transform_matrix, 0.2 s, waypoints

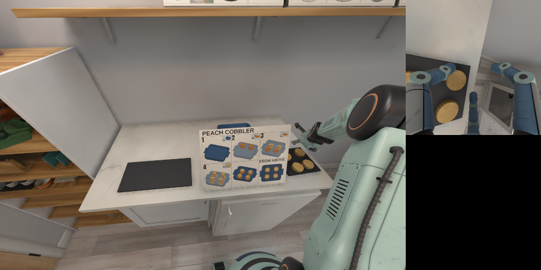R 526 -420 93, 48 -42 -77, -24 -91 35, 74, tips 0 -45 147, 39 22 147, -39 23 146. Base. Camera 51 202 656, 72 -7 -69, -9 -100 0
matrix: 0.843 -0.235 0.484 0.526 -0.014 -0.909 -0.418 -0.420 0.538 0.345 -0.769 0.093; gripper: 0.074; thumb: 0.000 -0.045 0.147; index: 0.039 0.022 0.147; middle: -0.039 0.023 0.146
base: 0.000 0.000 0.000

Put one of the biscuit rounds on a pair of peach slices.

matrix: 0.832 -0.288 0.474 0.514 -0.069 -0.902 -0.427 -0.426 0.550 0.323 -0.770 0.074; middle: -0.039 0.022 0.146
